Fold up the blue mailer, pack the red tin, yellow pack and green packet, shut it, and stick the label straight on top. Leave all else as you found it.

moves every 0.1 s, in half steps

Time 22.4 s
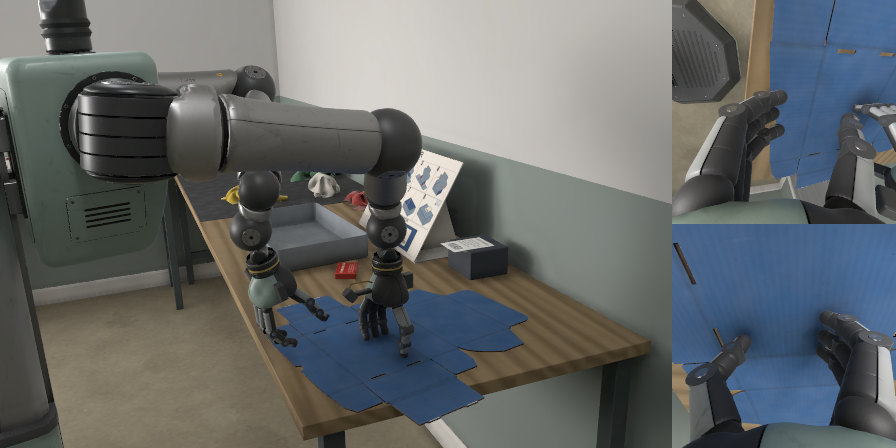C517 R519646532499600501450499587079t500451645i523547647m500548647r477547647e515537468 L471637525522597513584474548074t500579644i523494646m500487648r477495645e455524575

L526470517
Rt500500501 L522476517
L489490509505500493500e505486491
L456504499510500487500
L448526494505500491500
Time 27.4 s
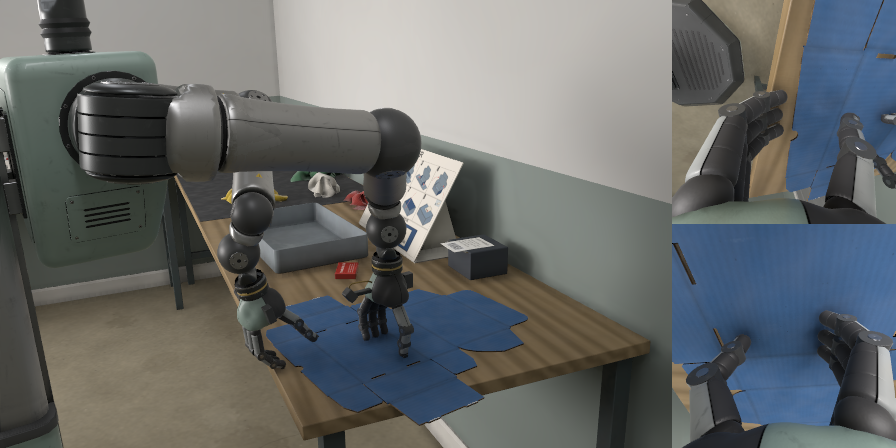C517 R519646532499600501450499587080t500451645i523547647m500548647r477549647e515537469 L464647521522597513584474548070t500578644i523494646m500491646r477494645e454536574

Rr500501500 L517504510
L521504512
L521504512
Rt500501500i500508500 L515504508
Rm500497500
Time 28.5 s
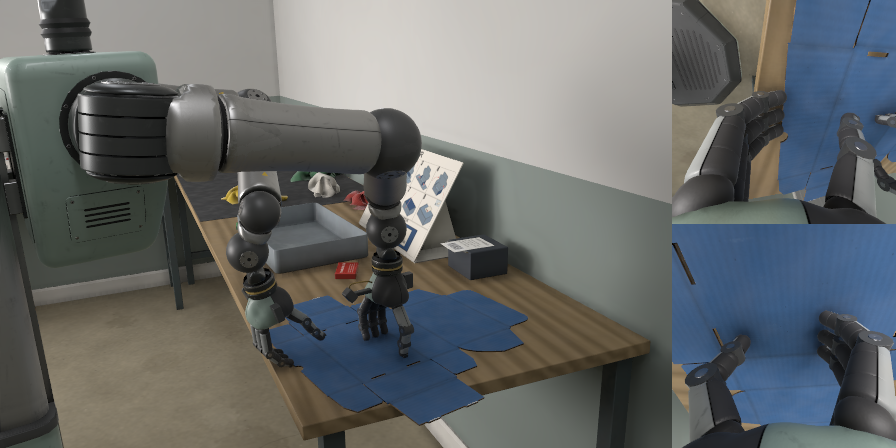C517 R519646532499600501450499587080t500450645i523547646m500548646r477549646e515537468 L468648523522597513584474548067t500578644i523493645m500493645r477494645e454536575

L506506505
L511506507i500501501r500500501
L513506510
Rt500502501i500509500r500498500 L511506509
Li500503500r500502500
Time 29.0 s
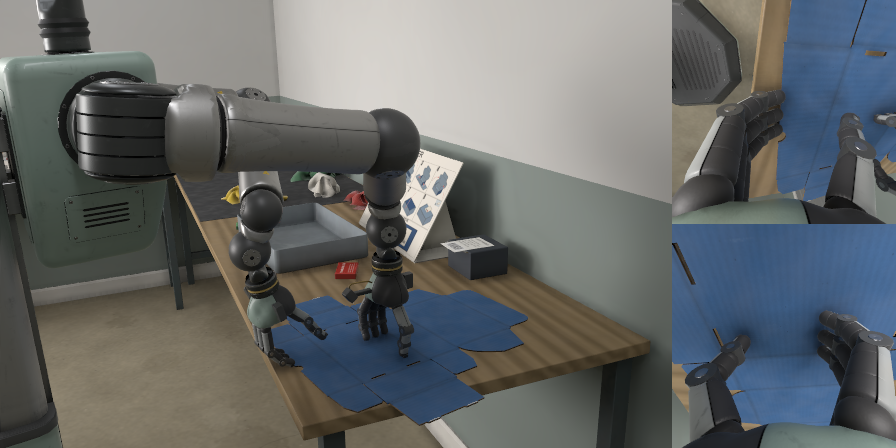C517 R519646532499600501450499587080t500450645i523547646m500548646r477549646e515537469 L469647523522597512584475548069t500578644i523492646m500492646r477492646e453535576

Li500504500r500503500
Ri500509501m500497501 Li500506499r500504499
L509506507i500507498m500498501r500506498
Rr500497501 L509498507i500508497m500500501
Rr500498501 L509490509
Rr500499500 L511482509i500502498r500501499e502478500
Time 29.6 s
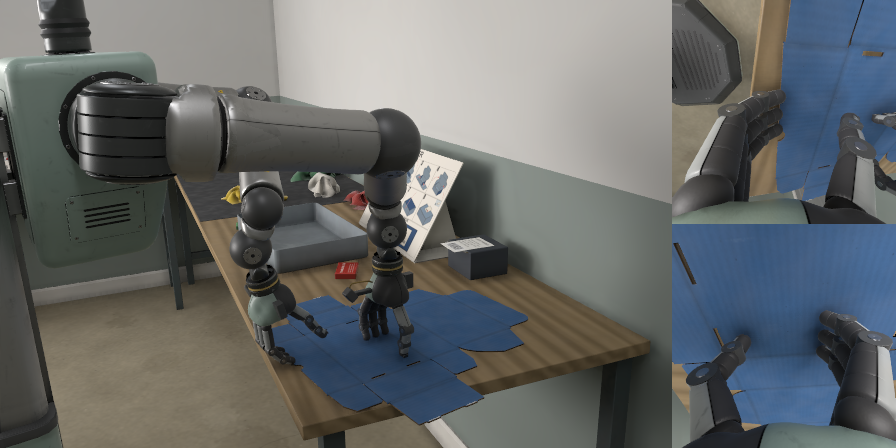C517 R519646532499600501450499587080t500451645i523548647m500548647r477547647e515537469 L469646524522597512584475548070t500578644i523493647m500491647r477493646e453535576

L513474510r500502498
Ri500509500r500499500 L517468510i500504497m500501500r500504497
Rr500501500 L519466512i500508495m500503499r500508495
Rm500496500r500501500 L519468510i500502499m500503499r500503499
L521470510i500499501r500499501
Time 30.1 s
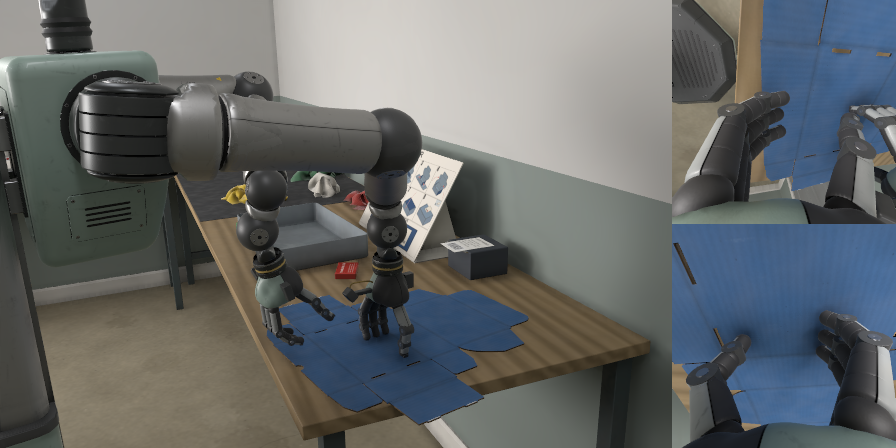C517 R519646532499600501450499587079t500451645i523548647m500548647r477547647e515537469 L474638526522597513584474548068t500578644i523496643m500493647r477497643e453527578

L525474513
L522478515i500498502r500498502
L515488512
L506496505
hold
hold
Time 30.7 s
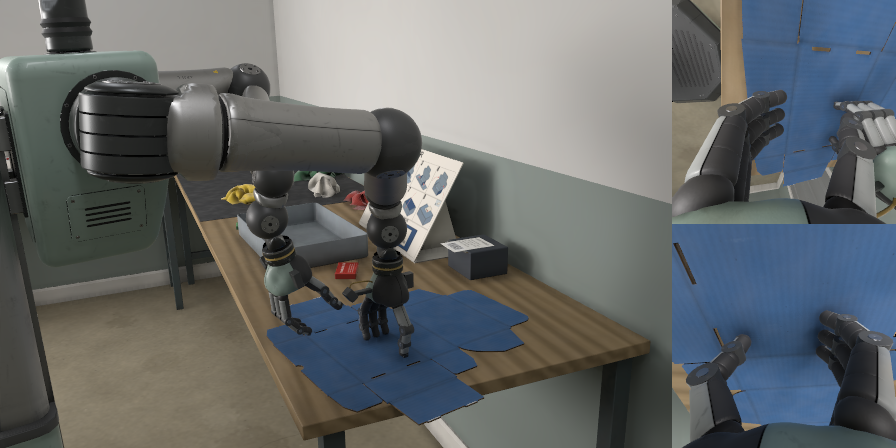C517 R519646532499600501450499587079t500451645i523548647m500548647r477547647e515537469 L477634529522597513584474548067t500578644i523494646m500493647r477494646e451523580

R480526486 L471506493502500498500
R463526476r500502500 L439512487505500494500
R447526468r500501500 L425512483505500493500
R440526465t500501501i500504500 L423510483505500493500
R440526463i500500501e503514488 L426510481503502492500e523522456
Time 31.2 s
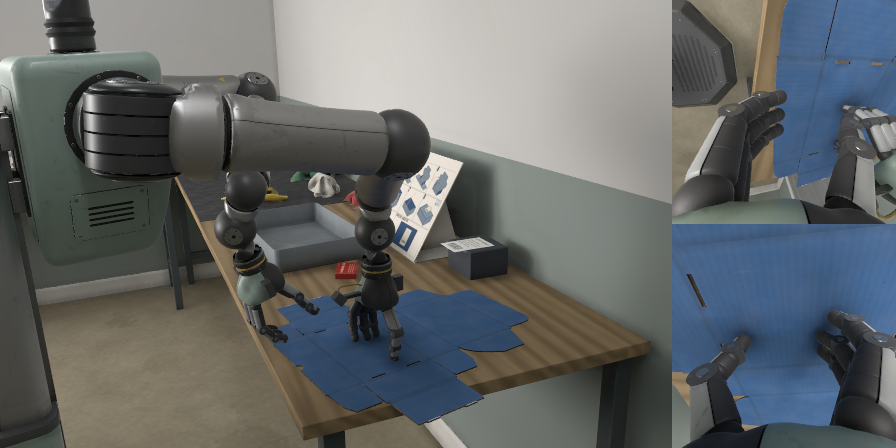C517 R513646529501600501450499587077t500450645i523557646m500545646r477548646e517537465 L463636526527595516582469547067t500578644i523494646m500493646r477494646e455528575

R446526466i500497500m500499501r500499500 L426512481505502493500e538516432
R461526473t500502500i500494501m500500501 L427512484505500493500e548502397
Rt500504500i500499501r500498500 L433510484505500494500e546496379
Rt500508500i500497501m500499501r500497500 L459506491e525498422
Rt500510500i500495501m500498501r500495500 L486502496
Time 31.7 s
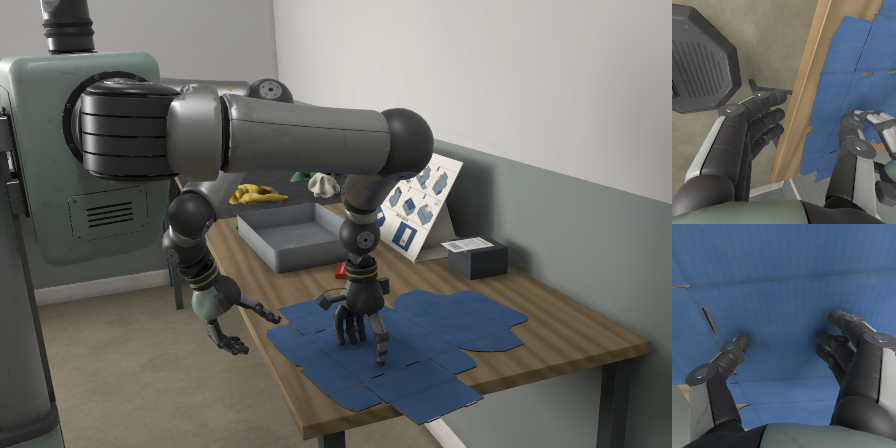C517 R507646526501600502450499587078t500450645i523557646m500546646r477547646e518537463 L446639522532593518581463545067t500578644i523494646m500493646r477494646e465530550

Rt500510500i500493501m500496500 L498500502500498500500
Rt500510500 L498500502
hold
R487520486t500509500i500494501m500498501 L502500498
R490496483t500507501i500495501r500499501 L520504498
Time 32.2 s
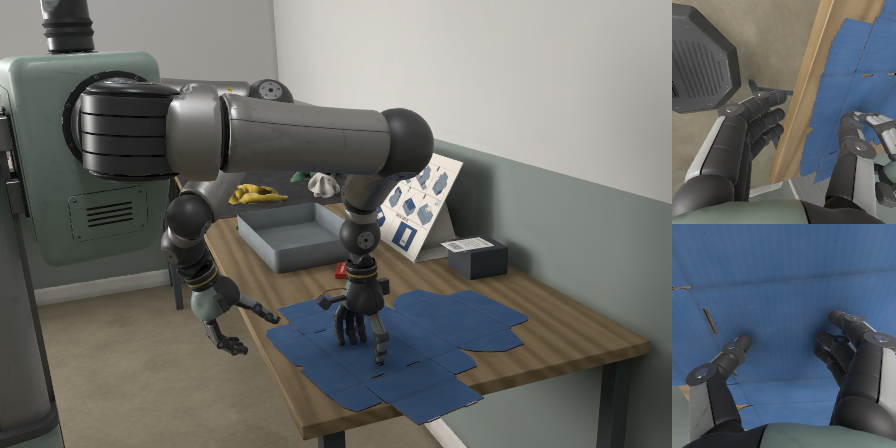C517 R507646525501600501451499587075t500453645i523557646m500545646r477545646e518537463 L446639522532593518581463546067t500578644i523494646m500493646r477494646e465530550

R499468474500498502500t500504501m500499501 L540508501
R519446458514498504500t500495500i500494500m500503500r500503500 L550508502
R532446435527498507500e544464362 L546508499
R537462422533496510500e533472339 L536512498
R524480448521498507500r500502500e514490393 L518508498
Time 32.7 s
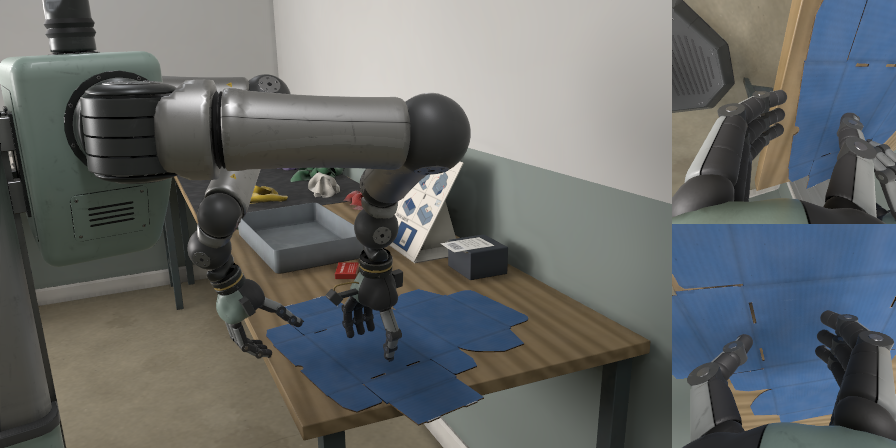C517 R512636512495598517449483584077t500452645i523549647m500547647r477547647e526529436 L458642522532593519581463546067t500578644i523494646m500493646r477494646e463528558

R506496485508500503500e503496470 L502504498
Rt500499500e500504498
hold
hold
R498500496
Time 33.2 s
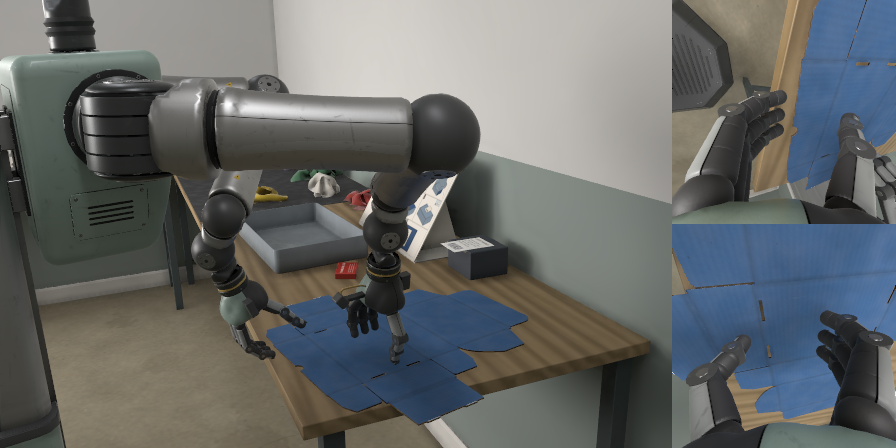C517 R513636511494598520449479584079t500451645i523548647m500548646r477548647e527530431 L459643523532593518581463546067t500578644i523494646m500493646r477494646e462528559

hold
hold
hold
R508492479512498503500 L504506504
R523486454523498507500 L511512507
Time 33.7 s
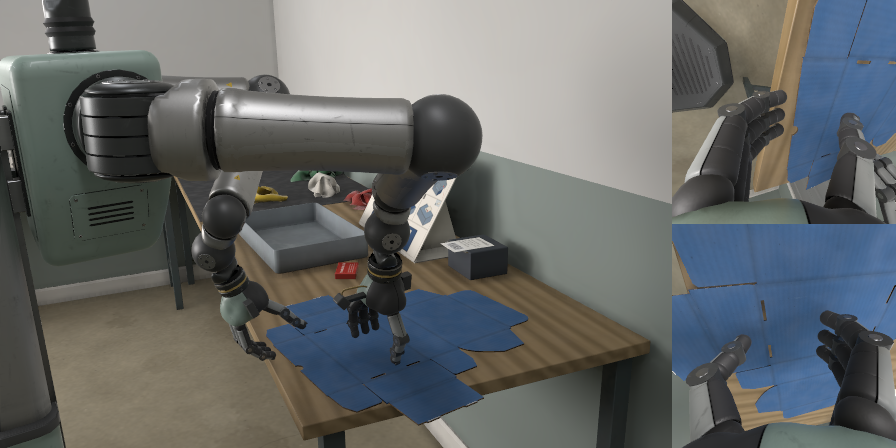C517 R514635509493597523449476583079t500451645i523548647m500548646r477548647e527530427 L460643523532593518581463546067t500578644i523494646m500493646r477494646e462528559

R537482426535496510500 L516520504e487522529
R545478409545496513500 L514524500e482538534
R548478401549496514500 L508516499e485530524
R549480403549494514500
R547494409549494516500
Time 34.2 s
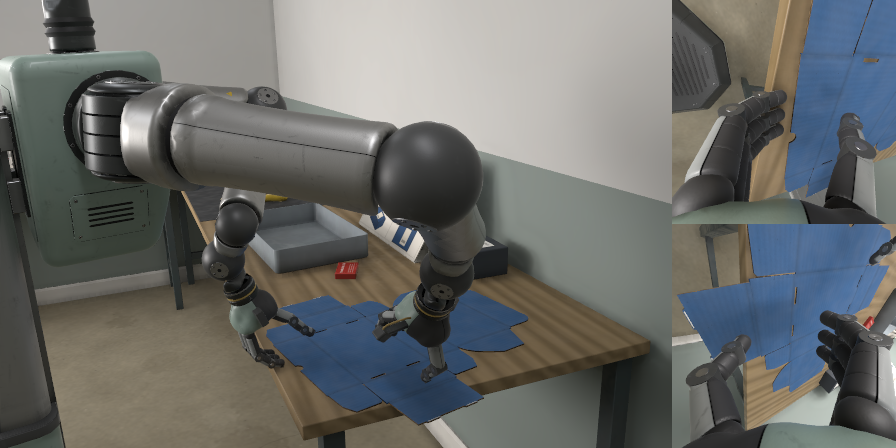C517 R526629486481579558451441564079t500451645i523548647m500548646r477548647e515532384 L463647523532593519581463546067t500578644i523494646m500494646r477494646e460534564

R544512416546494517500
R538538430542494519500 L498500504
R529556445536492518500
R509562477526494515500
R489554509517496510500
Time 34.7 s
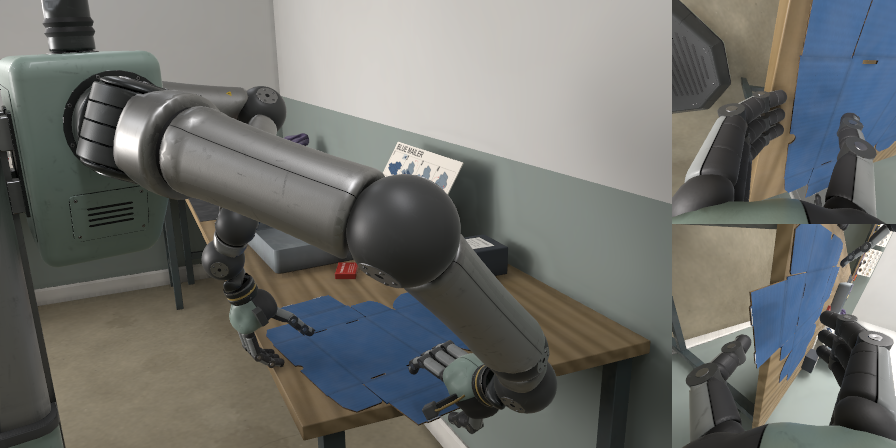C517 R535639470466550580459416535079t500451645i523548647m500548646r477548647e511543381 L463647523532593519581463546067t500578644i523494646m500494646r477494646e459534565

R474530535507498505500 Lm500502500
R470504549e508510521 Lm500503500
R473480541
R481462528
R488452515
